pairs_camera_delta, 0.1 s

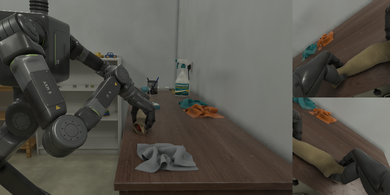R -9 107 946, -2 94 33, 99 -1 10, 29, tips 25 11 126, 19 55 127, 4 55 129, -12 55 121, -28 50 110. L -24 80 1131, 1 100 10, -99 2 -11, 12, tips 13 -27 125, 21 -55 127, 3 -53 127, -12 -47 121, -28 -50 109. Base. Camera 1108, 1 -98 -18

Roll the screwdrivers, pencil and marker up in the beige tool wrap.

R: position x=+0 y=+0 z=+0 rotation rx=+0.1 ry=+0.1 rz=+0.0 grip=+19 thumb thumb_x=-9 thumb_y=+1 thumb_z=-1 index index_x=+1 index_y=+25 index_z=+1 middle middle_x=+1 middle_y=+24 middle_z=-1 ring ring_x=+0 ring_y=+23 ring_z=+1 little little_x=-1 little_y=+33 little_z=+0 | L: position x=+0 y=+0 z=+0 rotation rx=+0.1 ry=+0.0 rz=+0.0 grip=+20 thumb thumb_x=+2 thumb_y=+7 thumb_z=+0 index index_x=+0 index_y=-19 index_z=+0 middle middle_x=+1 middle_y=-18 middle_z=-1 ring ring_x=-1 ring_y=-27 ring_z=+2 little little_x=-1 little_y=-25 little_z=+1 | base forward=+0 left=+0 turn_left=+0.0
